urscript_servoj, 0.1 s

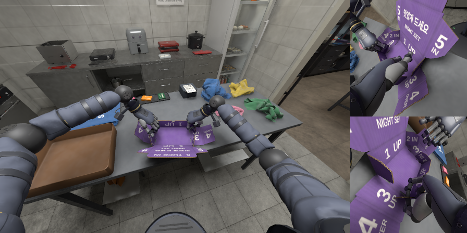R joints 46 29 -40 82 71 -79 -59, 587 -145 874, 17 -8 -98, 6 100 -7, 0, tips 18 37 106, 24 50 107, 7 45 63, -10 42 56, -22 41 51. L joints 78 36 -82 86 98 -75 -51, 537 129 930, 4 24 -97, 15 96 24, 0, tips 64 -96 79, 23 -81 105, 5 -84 111, -13 -79 106, -31 -69 91. Torso joints 703. Base. Camera 131 -5 1418, 72 -5 -70, -7 -100 0
servoj([0.8030, 0.5079, -0.6909, 1.4338, 1.2356, -1.3716, -1.0353]) # right
rq_move(255) # right
set_thumb([0.018, 0.037, 0.106]) # right
set_index([0.024, 0.050, 0.107]) # right
set_middle([0.007, 0.045, 0.063]) # right
set_ring([-0.010, 0.042, 0.056]) # right
set_little([-0.022, 0.041, 0.051]) # right
servoj([1.3579, 0.6280, -1.4288, 1.5052, 1.7047, -1.3132, -0.8987]) # left
rq_move(255) # left
set_thumb([0.064, -0.096, 0.079]) # left
set_index([0.023, -0.081, 0.105]) # left
set_middle([0.005, -0.084, 0.111]) # left
set_ring([-0.013, -0.079, 0.106]) # left
set_little([-0.031, -0.069, 0.091]) # left
set_torso([0.703])
set_base([0.000, 0.000, 0.0000])

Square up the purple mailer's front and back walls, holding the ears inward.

servoj([0.8026, 0.5057, -0.6932, 1.4238, 1.2326, -1.3687, -1.0410]) # right
set_thumb([0.021, 0.045, 0.101]) # right
set_index([0.021, 0.044, 0.103]) # right
set_middle([0.007, 0.044, 0.063]) # right
set_ring([-0.011, 0.042, 0.057]) # right
set_little([-0.021, 0.041, 0.051]) # right
servoj([1.3179, 0.7070, -1.3992, 1.5657, 1.7428, -1.2907, -0.9372]) # left
set_thumb([0.064, -0.097, 0.079]) # left
set_little([-0.031, -0.069, 0.092]) # left
